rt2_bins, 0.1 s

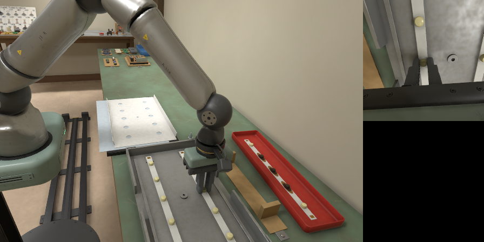R 509 -301 17, 1 0 -100, -100 1 -1, 13. Base. Camera 278 -699 461, 32 82 -48, 94 -33 6

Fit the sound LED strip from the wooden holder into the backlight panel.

0 128 128 131 128 128 128 254 128 128 128
